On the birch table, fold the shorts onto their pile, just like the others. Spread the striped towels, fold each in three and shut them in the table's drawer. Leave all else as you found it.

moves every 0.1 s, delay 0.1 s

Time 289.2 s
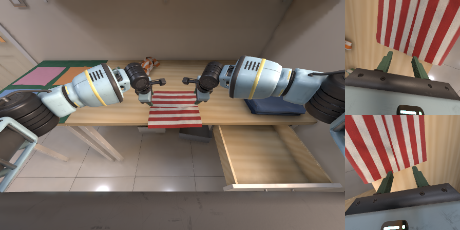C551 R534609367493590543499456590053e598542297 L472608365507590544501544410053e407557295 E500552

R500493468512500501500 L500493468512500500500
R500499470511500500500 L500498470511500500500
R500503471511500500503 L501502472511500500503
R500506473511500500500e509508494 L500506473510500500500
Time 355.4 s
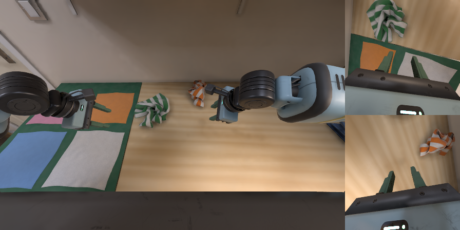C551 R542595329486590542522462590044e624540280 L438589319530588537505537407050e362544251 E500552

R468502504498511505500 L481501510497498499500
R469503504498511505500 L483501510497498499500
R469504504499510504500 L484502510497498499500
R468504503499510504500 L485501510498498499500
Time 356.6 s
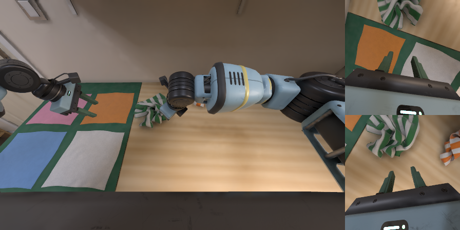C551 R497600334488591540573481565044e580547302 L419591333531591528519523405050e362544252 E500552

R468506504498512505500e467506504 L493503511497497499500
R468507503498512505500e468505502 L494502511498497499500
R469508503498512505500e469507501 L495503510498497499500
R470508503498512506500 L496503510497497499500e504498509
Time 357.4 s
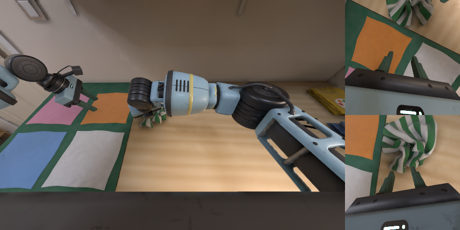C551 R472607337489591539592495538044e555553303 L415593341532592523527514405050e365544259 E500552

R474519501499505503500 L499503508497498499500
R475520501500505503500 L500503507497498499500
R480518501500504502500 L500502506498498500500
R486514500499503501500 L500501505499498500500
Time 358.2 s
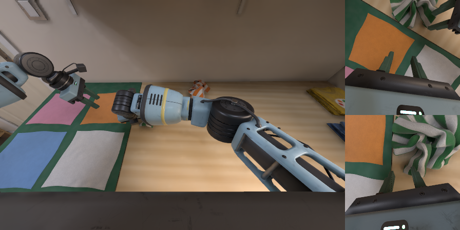C551 R458618338489592539596500529044e538561297 L414594346533592520532509406047e368545264 E500552

R501500500
R501503500
R501506500
R501509500e501502499
R501511500e501502499
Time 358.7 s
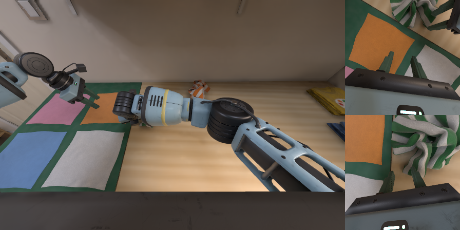C551 R458620338489592539596500529044e538562297 L414594346533592520532509406047e368545264 E500552

R501512500
R501512500
R501512500
R501512500
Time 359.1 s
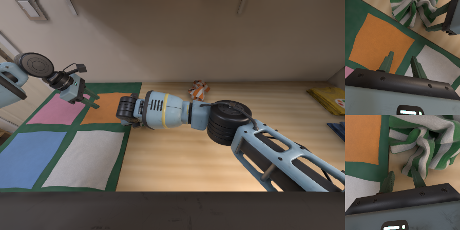C551 R459625338489592538596500529044e538564296 L414595346533592520532509406047e368545264 E500552

R501509500
R501507499
hold
hold
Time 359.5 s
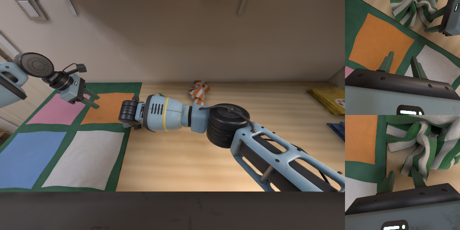C551 R459629337489592539596500529044e538566296 L414595346533592520532509406047e368545264 E500552

hold
hold
R500501501
R500502501
R500502500
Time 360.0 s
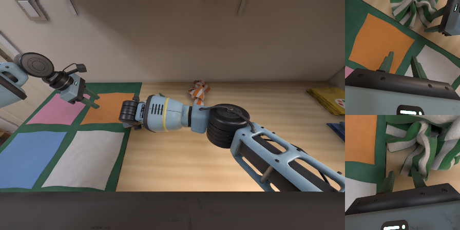C551 R459630338489592539596500529044e538566296 L414595346533592520532509406047e368545264 E500552

hold
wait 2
R500502500
R500503500
hold
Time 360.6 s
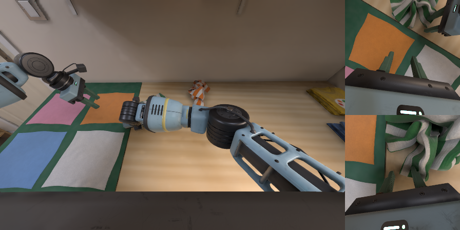C551 R459630338489592539596500529044e538567296 L414595346533592520532509406047e368545264 E500552

hold
hold
R500502500
R500503500
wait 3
R500502500500500501496
R500502500500500501491
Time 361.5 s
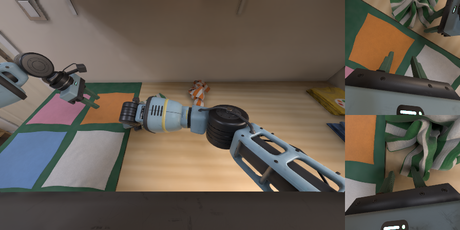C551 R459631337489591539596499529044e538567295 L414595346533592520532509406047e368545264 E500552

hold
R500502500
R500502500500500500494
hold
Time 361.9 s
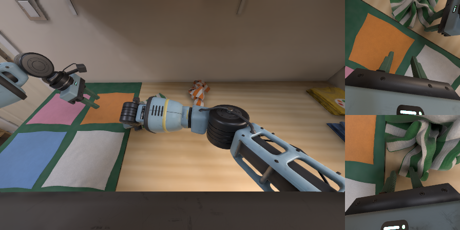C551 R459631338488591539596500529035e539567296 L414595346533592520532509406047e368545264 E500552

hold
hold
R499502500499500501494
hold
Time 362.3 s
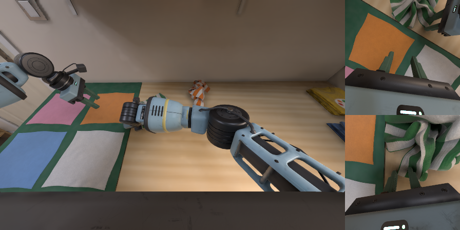C551 R459631338489591539596499529024e539567296 L414595346533592520532509406047e368545264 E500552

hold
R499502500500500500500
hold
hold
hold
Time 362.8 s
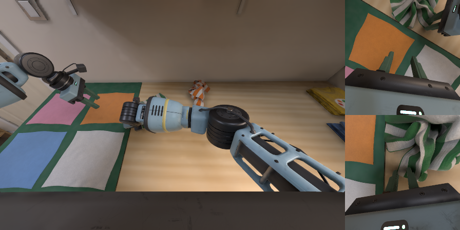C551 R459631338489591539596500529023e538567296 L414594346533592520532509406047e368545264 E500552

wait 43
R499502500500500500494
hold
hold
hold
R500502500499500501494
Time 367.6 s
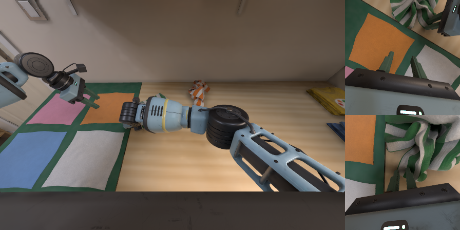C551 R459631338489591539596499528018e538567295 L414594346533592520532509406047e368545264 E500552

hold
R500502500500500500500
hold
R499502500500500500496
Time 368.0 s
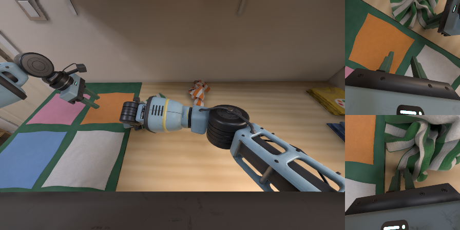C551 R459631338489591539596500528012e538567296 L414595346533592520532509406047e368545264 E500552

hold
hold
hold
R500502500500500500495
hold
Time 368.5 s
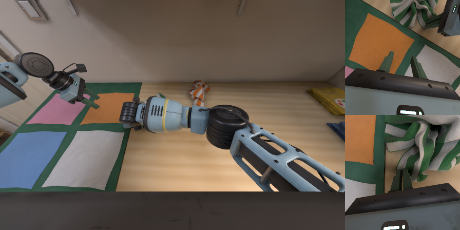C551 R459631338489591539596500528000e538567295 L414594346533592520532509406047e368545264 E500552

hold
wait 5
R500499499
R500495499
R500491500
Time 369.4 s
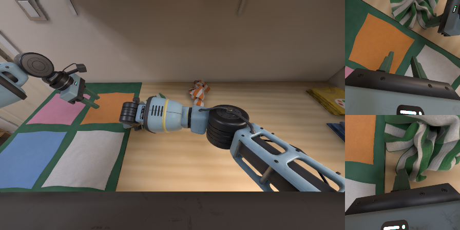C551 R459630337489591539596499528000e538567295 L414595346533592520532509406047e368545264 E500552

R500488500500500500510
R500488499
R500488498500500500524e503491503
R501488498
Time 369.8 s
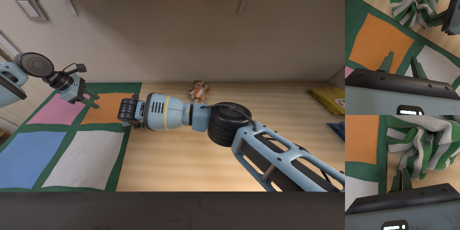C551 R459626337489591539596500528010e539565296 L414594346533592520532509406047e368545264 E500552

R502488497500500500514
R502488496
R502488497500500500508
R503491497
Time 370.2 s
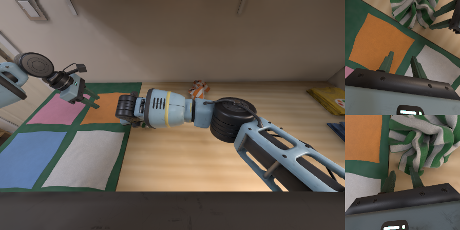C551 R460620336489591539596500528038e541562298 L414595346533592520532509406047e368545264 E500552

R502494498
R501497498
R500499499
hold
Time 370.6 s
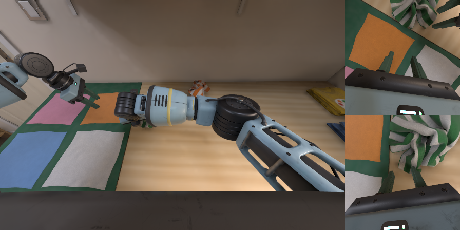C551 R461617335489591539596500528046e542560299 L414595346533592520532509406047e368545264 E500552

hold
R506496498501497500500
R513492496502494500500 L500500500499500500500
R521489495503492500500 L502500501499500501500
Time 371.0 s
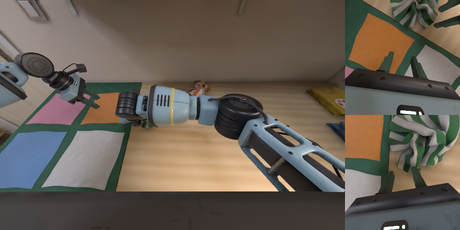C551 R463616334488591540595499531046e544560299 L414595346533592520532509406047e368545264 E500552

R525486493504491500500e534490508 L503500501
R526485493504490500500 L504501501500501501500
R526487493504489499500 L504501501500501501500
R527488493504489499500 L505502501
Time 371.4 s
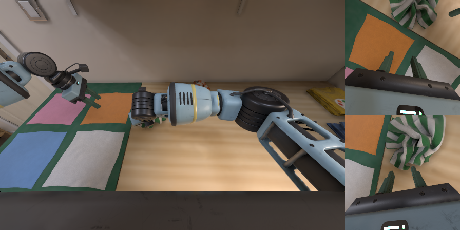C551 R473610331481588543589497545046e558557302 L416595346532593519531509405047e369545265 E500552

R527488494504490499500 L506501501499500501500
R527488496505489499500 L507502501499501502500
R527489497505488500500e536490497 L507502502499501503500
R527491496505488500500e537490495 L509503502499500504500
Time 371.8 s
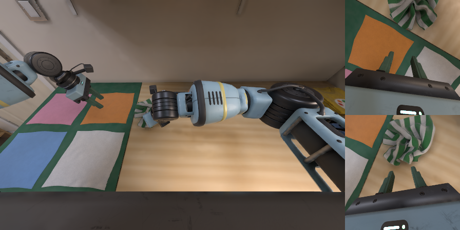C551 R487604329473585546579492561046e578553302 L419596347529594517530508405047e371545268 E500552

R527491497505487499500e537491493 L513504502499500505500
R527491497505486499500e537492491 L516505502499501505500
R527491497505487500500e538492488 L517506503499500504500
R527491497505487500500 L518508503499500504500
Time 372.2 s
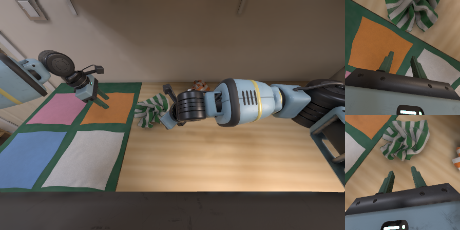C551 R497600327466582546567487573046e591549300 L424597348523596516529509405047e373545272 E500552

R527492497506487499500 L520508503499501505500
R527493496505487499500 L520509502498501505500
R527492496505487500500 L520508503499500504500
R528492496506487500500 L518510502499500504500
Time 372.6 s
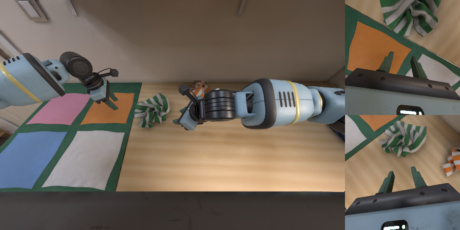C551 R509597326457578545551480584046e607547292 L433601349517598514527509404047e379545278 E500552

R528492496506486499500 L517510502499500505500
R527492496505487499500e530489475 L515509502499500505500
R528492495505488500496e530488472 L514510502499500504500
R528492494505488500500e528492470 L512511501499500504500e513500510
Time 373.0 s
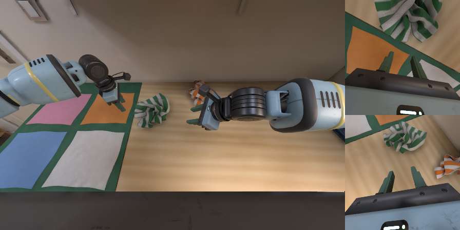C551 R522593324448574542533472590044e622543281 L440605350510599512527509404047e386546284 E500552

R528492493505488500497 L512511501499501504500e513499510
R528492493505488499500 L512512501499501504500
R529493493504488499497 L511514500499500504500
R528492492504487500500 L510513501499500504500
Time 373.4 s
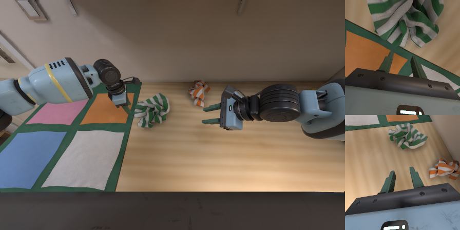C551 R535589321442572538516464592036e634540268 L446611351504599510526509404047e392547288 E500552

R527493492505488500500 L509514501499500504500
R523494493505490499500 L508512500499500503500
R517496495503492499500 L506509500499500502500
R509498497
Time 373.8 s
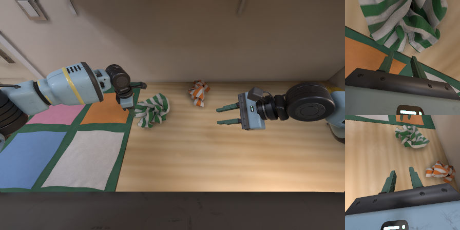C551 R546586317436570532500458591036e642540253 L450616351498600508525508404047e398550292 E500552

hold
hold
L500500500
L500501501
L499503502
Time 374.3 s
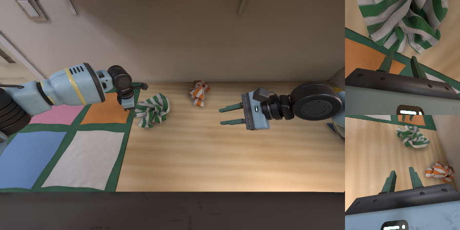C551 R547586317436570532499458591036e642540252 L450617351498600508525508404047e398550292 E500552

L499506503
L499509504
L498511504
L498512504
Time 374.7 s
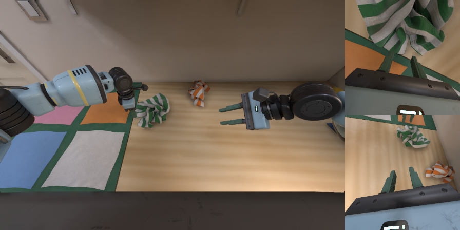C551 R547586317436570532499458591036e642540252 L449620353498600508525508404047e399551293 E500552

L499512504
L500513502
L500513501
L500510501
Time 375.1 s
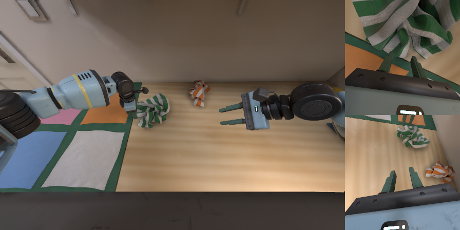C551 R547586317436570532499458591036e642540252 L449625354498600508525508404047e401554293 E500552

L500507501
L500504500
hold
hold
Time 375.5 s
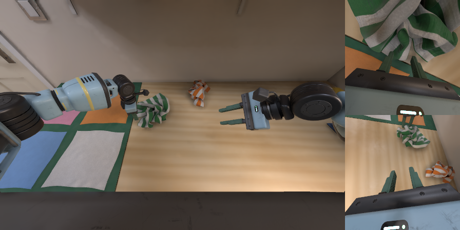C551 R547586317436570532499458591036e642540252 L449628354498600508525509404047e401556293 E500552

L500501500
L500502500
hold
hold
L500500500
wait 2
L500501500
L500502500
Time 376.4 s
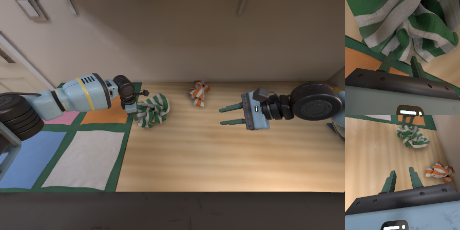C551 R547586317436570532499458591036e642540252 L449629354498600508525509404047e401556293 E500552

L500502500
hold
hold
L500501500
L500502500
L500503500
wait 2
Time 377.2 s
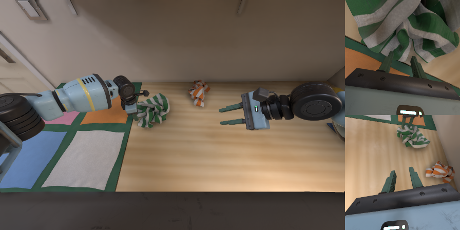C551 R547586317436570532499458591036e642540252 L449629354498600508525508404047e402557293 E500552

L500503500500500500496
L500502500
L500502500501500501491
hold
hold
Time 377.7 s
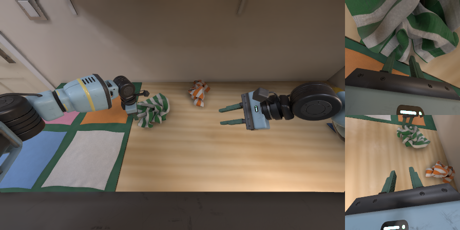C551 R547586317436570532499458591036e642540252 L449629354498600508525508404038e402557293 E500552

hold
L499502501500500500495
hold
hold
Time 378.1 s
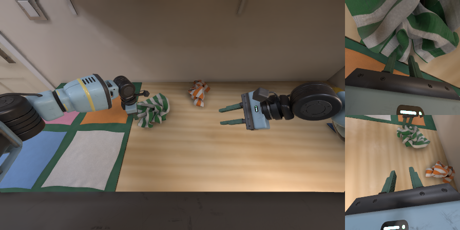C551 R547586317436570532499458591036e642540252 L449629354498600508525508404033e402557293 E500552

hold
L499502501501500500494
hold
hold
hold
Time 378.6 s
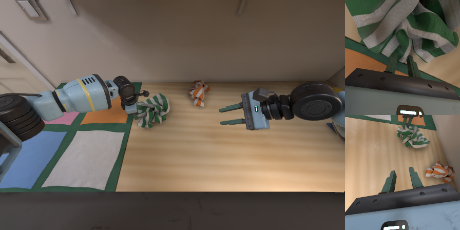C551 R547586317436570532499458591036e642540252 L449629354498600508525508404027e401557293 E500552

L499502502500500500494
hold
L500501501
Le501496501
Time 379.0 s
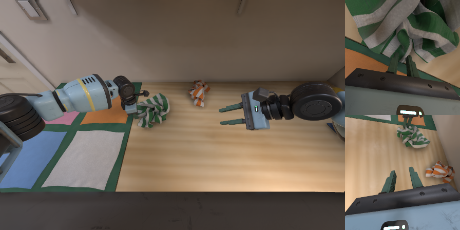C551 R547586317436570532499458591036e642540252 L449630354498600508525508403022e402557293 E500552

L500501501501500501495
hold
L500501500
hold
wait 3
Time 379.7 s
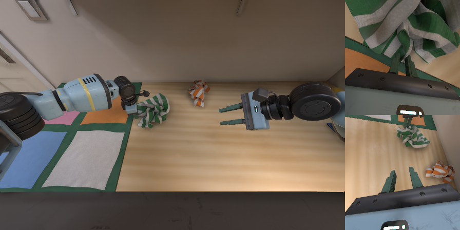C551 R547586317436570532499458591036e642540252 L449630354498600508525509404017e402556293 E500552

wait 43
L500501500500500500494
hold
hold
hold
L500501500500500500497
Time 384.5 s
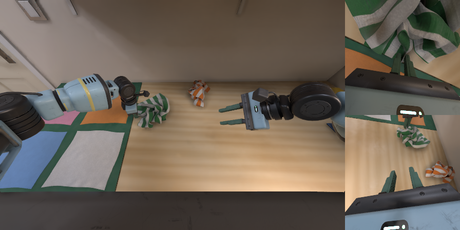C551 R547586317436570532499458591036e642540252 L449630354498600508525509404011e402556293 E500552

hold
hold
hold
L500501500500500500495
hold
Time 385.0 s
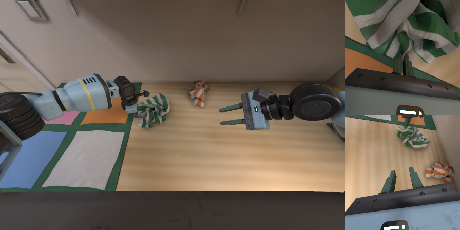C551 R547586317436570532499458591036e642540252 L449630354497600509525509404003e402556293 E500552

hold
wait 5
L500496499500500499500
L501489499501501498500
L502482499501502497500
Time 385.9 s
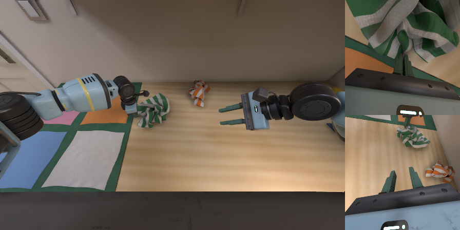C551 R547586317436570532499458591036e642540252 L449628354498600509525509404003e401555293 E500552

L503478498501502496500
L505477498502502496500
L504477498502503496500
L505478497503503496500
